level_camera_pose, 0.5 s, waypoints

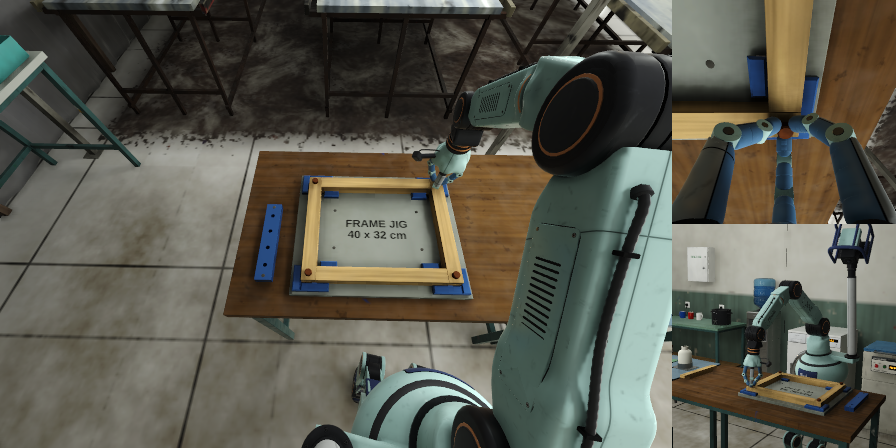R 301 611 483, 3 100 6, 49 -6 87, 11, tips 0 -12 144, 12 7 145, -13 7 145. Base. Camera 669, 0 87 49, 100 0 0
R575653371503600506549494587011t500500500i500500500m500500500 B500500500

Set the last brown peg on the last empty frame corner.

R576649371500600500549500587014t500498500i501501500m499501500
